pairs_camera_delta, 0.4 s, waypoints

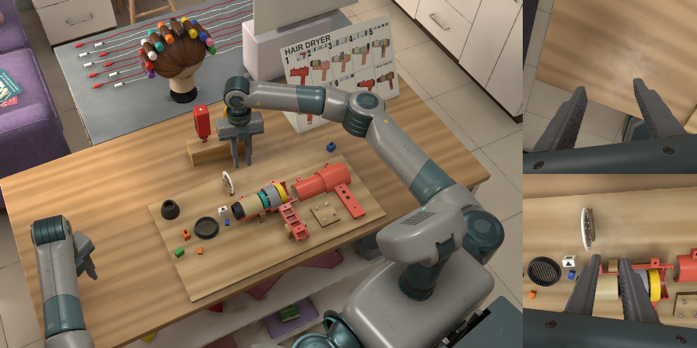R -57 -36 1702, 3 70 72, 97 -19 15, 26. L -451 282 1432, 0 60 80, 54 -68 50, 63. Base. Camera 1502, 0 -59 -80

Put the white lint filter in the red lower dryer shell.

R: position x=-21 y=+1 z=+18 rotation rx=+7.3 ry=-9.2 rz=-8.3 grip=+1 | L: position x=+0 y=+0 z=+0 rotation rx=+0.3 ry=+0.1 rz=-0.2
